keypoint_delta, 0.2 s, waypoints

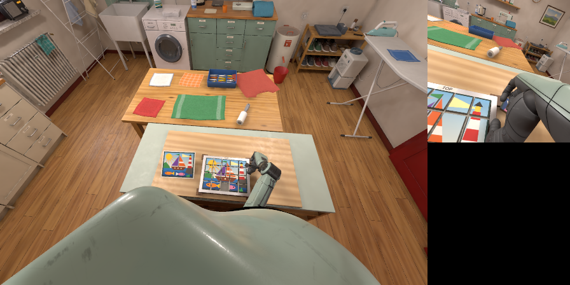R 220 902 453, -28 96 9, 36 1 93, 28, tips 22 23 129, 22 89 131, 8 52 89, -13 48 80. Base. Head 46 55. Camera 952, 0 82 57, 100 0 0

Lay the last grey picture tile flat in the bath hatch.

R539512530505503509517502504t500499500i500500500m500500500r500501500 B500500500 E500500
